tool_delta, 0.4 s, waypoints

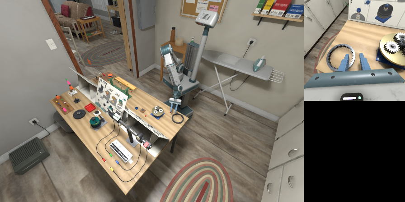R 193 931 763, -21 66 -72, -96 1 29, 30. Base. Camera 1811, -1 72 69, 100 1 0

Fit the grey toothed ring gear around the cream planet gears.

R486496548498500502500 B500500500
